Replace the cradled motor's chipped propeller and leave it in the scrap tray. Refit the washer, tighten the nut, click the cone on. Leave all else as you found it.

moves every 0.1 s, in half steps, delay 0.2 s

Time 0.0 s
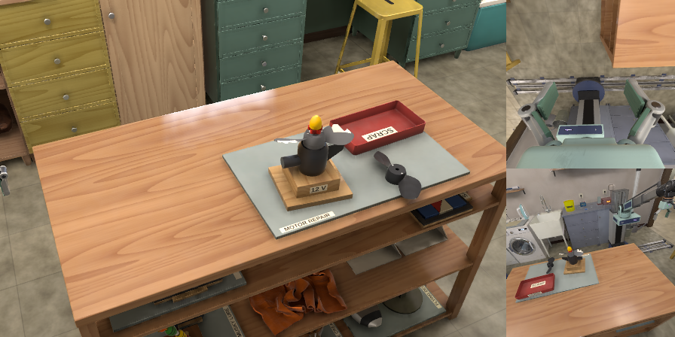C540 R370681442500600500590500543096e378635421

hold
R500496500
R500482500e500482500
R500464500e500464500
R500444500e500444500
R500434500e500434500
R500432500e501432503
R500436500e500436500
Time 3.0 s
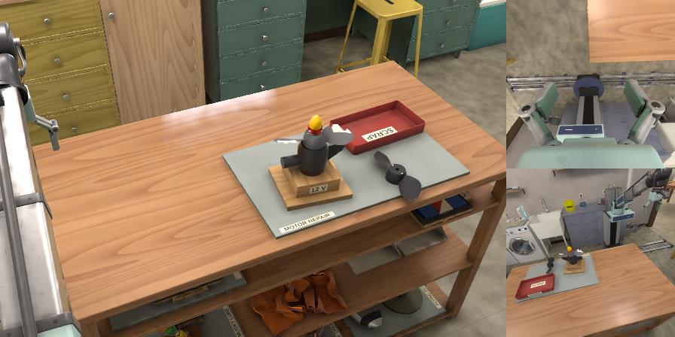C540 R398662455500600500590500543096e406616434

B499432499
B499428500
B500426500
B500424500
B500423499
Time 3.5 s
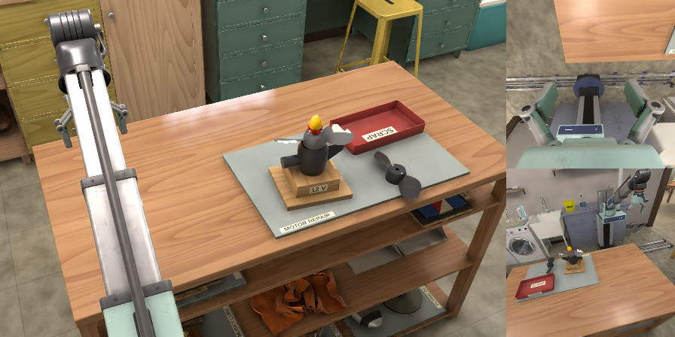C540 R428662469500600500590500543096e436616448

B500422499
B499422500
B499422500
B500423500
B500423499
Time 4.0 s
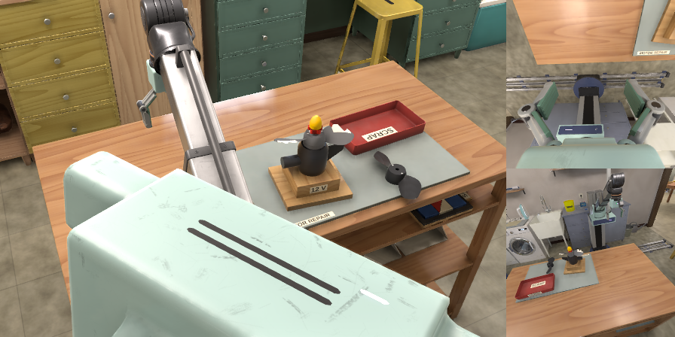C540 R465662486500600500590500543096e472616465

B500425499
B500427500
B500430500
B499432500
B500435499
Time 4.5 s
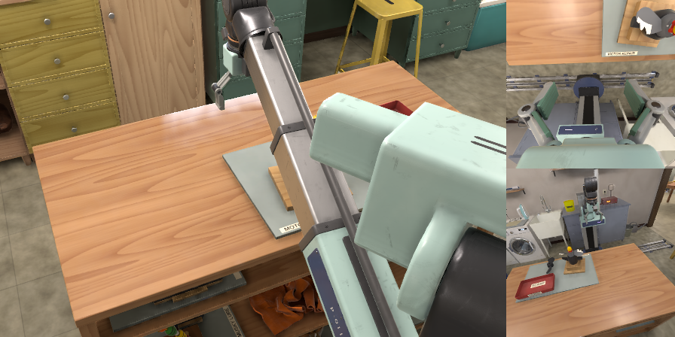C540 R500662503500600500590500543096e508616482

B500439500
B500444500
B500448500
B500453499
B500458499
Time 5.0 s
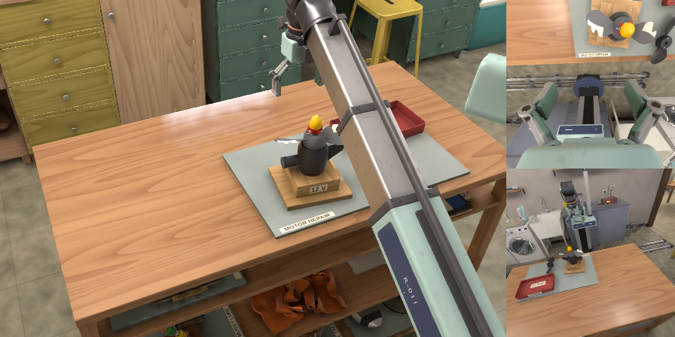C540 R530662517500600500591500543096e538616495

B500464500
B500469500
B500475500
B500481500
B500487500
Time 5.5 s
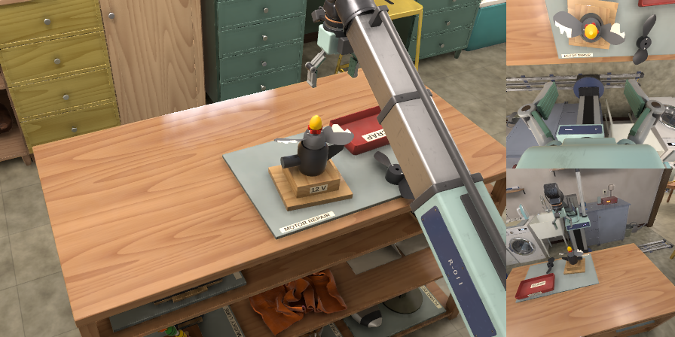C540 R549662526500600500591500542096e557616504

hold
hold
hold
hold
hold
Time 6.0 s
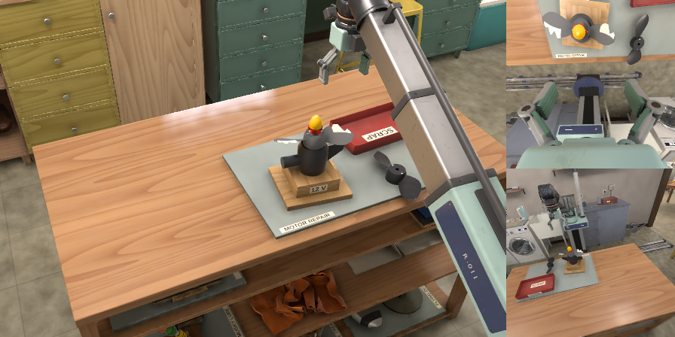C540 R554662528500600500591500542096e562616507

hold
R499502502500502500460
R490512508500510500460
R481526514500524500460
R471540522500544500460
R469548525500562500476
